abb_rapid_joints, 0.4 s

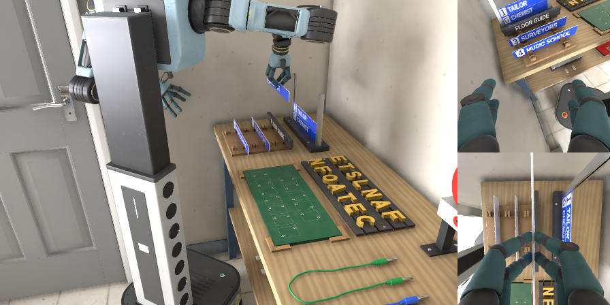R joints 69 64 -84 112 75 -66 97, 472 -230 247, 20 18 -96, 65 -76 -1, 0, tips 19 -7 130, 19 6 131, -19 6 130, -19 -7 130. L joints -36 -1 10 129 49 -78 3, 311 144 158, 35 -63 -69, -93 -33 -17, 112, tips 19 66 131, 19 -66 131, -19 -66 131, -19 66 131. Torso joints 871. Base. Camera -860 -815 675, 76 47 -45, 51 -86 -5
T_ROB_R: MoveAbsJ [68.8,64.5,-83.6,111.8,75.0,-66.4,97.5], vmax, fine, tool0;
T_ROB_R: g_MoveTo 0.0;
T_ROB_R: Set_thumb [18.6,-7.1,130.4];
T_ROB_R: Set_index [18.6,6.1,130.8];
T_ROB_R: Set_middle [-18.6,6.4,130.3];
T_ROB_R: Set_ring [-18.6,-6.9,130.1];
T_ROB_L: MoveAbsJ [-36.2,-1.0,10.2,129.0,49.1,-77.6,2.9], vmax, fine, tool0;
T_ROB_L: g_MoveTo 111.7;
T_ROB_L: Set_thumb [18.6,66.1,131.0];
T_ROB_L: Set_index [18.6,-66.1,131.0];
T_ROB_L: Set_middle [-18.6,-66.1,131.0];
T_ROB_L: Set_ring [-18.6,66.1,131.0];
Set_torso [871.5];
Set_base [0.0,0.0,0.0];

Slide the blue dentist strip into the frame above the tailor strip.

T_ROB_R: MoveAbsJ [74.3,62.9,-81.1,93.4,85.6,-70.8,78.8], vmax, fine, tool0;
T_ROB_R: Set_thumb [18.6,7.7,122.8];
T_ROB_R: Set_index [18.6,-17.2,117.0];
T_ROB_R: Set_middle [-18.6,-14.7,117.9];
T_ROB_R: Set_ring [-18.6,14.0,117.8];
T_ROB_L: MoveAbsJ [-36.2,-1.0,10.2,129.2,49.1,-77.7,3.1], vmax, fine, tool0;
Set_torso [870.4];
Set_base [0.0,0.1,0.0];
